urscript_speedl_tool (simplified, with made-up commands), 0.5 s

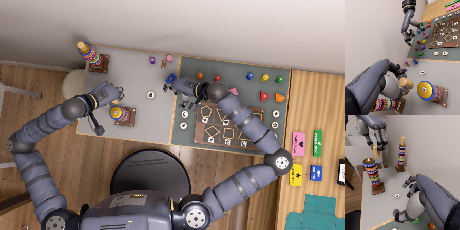R 3 1203 153, -36 87 -34, -69 0 72, 45, tips 14 5 121, 15 89 123, 7 43 74, -10 40 66, -21 40 59. L -218 1147 140, 0 100 1, -78 0 -62, 20, tips 15 -27 124, 23 -63 125, 6 -63 126, -10 -43 56, -22 -42 51. Base. Camera 1458, 0 100 7, 100 0 0

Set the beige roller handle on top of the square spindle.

right: speedl(in_tool([-0.003, -0.002, 0.000, 0.00, 0.00, 0.00]), a=5)
right: rq_move(134)
right: set_thumb([0.000, 0.000, 0.000])
right: set_index([0.000, 0.000, 0.000])
right: set_middle([0.000, 0.000, 0.000])
right: set_ring([0.000, 0.000, 0.000])
right: set_little([0.000, 0.000, 0.000])
left: speedl(in_tool([0.059, 0.057, -0.017, 0.00, 0.00, -0.37]), a=5)
left: rq_move(240)
left: set_thumb([0.000, 0.000, 0.000])
left: set_index([0.000, 0.000, 0.000])
left: set_middle([0.000, 0.000, 0.000])
left: set_ring([0.000, 0.000, 0.000])
left: set_little([0.000, 0.000, 0.000])
set_base([0.000, 0.000, 0.000])
